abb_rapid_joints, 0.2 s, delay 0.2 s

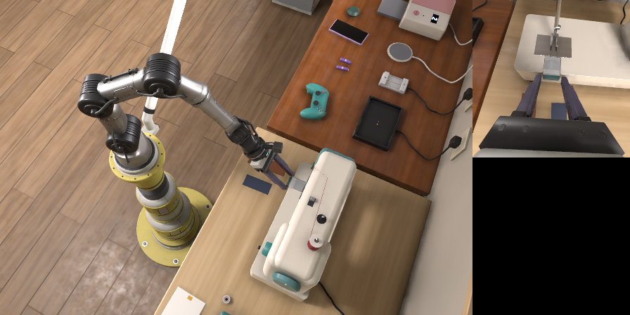R joints -26 -3 59 95 -125 21 -34, 457 140 70, 69 0 -72, 0 -100 0, 41. Camera 524 -312 1145, -20 38 -90, 89 45 -1
MoveAbsJ [-25.5,-3.2,59.3,95.4,-125.0,21.2,-34.2], vmax, fine, tool0;
g_MoveTo 41.3;

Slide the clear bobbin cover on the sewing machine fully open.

MoveAbsJ [-25.7,-3.8,59.6,95.8,-125.1,21.4,-33.9], vmax, fine, tool0;
g_MoveTo 27.0;
